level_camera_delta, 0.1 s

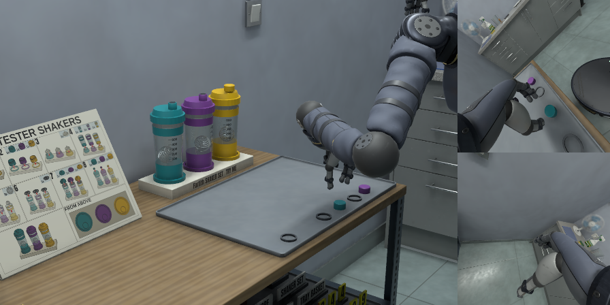R 569 289 2205, 0 100 0, -22 0 98, 96, tips 15 -12 123, 21 106 124, 4 106 125, -13 107 122, -28 104 102. L 283 662 1767, -1 100 1, -71 0 -71, 44, tips 15 -17 124, 24 -76 125, 6 -76 125, -10 -40 66, -21 -39 60. Base. Camera 738, 0 31 95, 100 0 0

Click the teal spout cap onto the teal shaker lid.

R500500500 L507507492499504499500t500500500i500500500r500500499l500500499
